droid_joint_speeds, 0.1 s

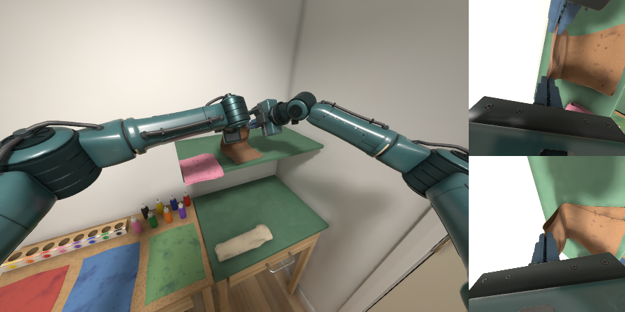R joints 88 49 -72 89 75 -47 -66, 661 -197 1265, 77 41 -49, -50 -9 -86, 3. L joints 101 -3 -88 70 43 -76 -8, 634 -100 1264, 86 -5 -51, -51 -9 -86, 3. Torso joints 508. Base. Head -12 30. Camera 118 -19 1461, 85 -18 -50, -21 -98 0

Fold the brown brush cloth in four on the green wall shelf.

[-0.22, 0.29, 0.01, 0.40, -0.24, 0.29, 0.17, 1.00, -0.06, 0.00, -0.12, 0.33, -0.23, -0.19, 0.31, 1.00, 0.000, 0.000, 0.000, 0.00, 0.00, 0.00]
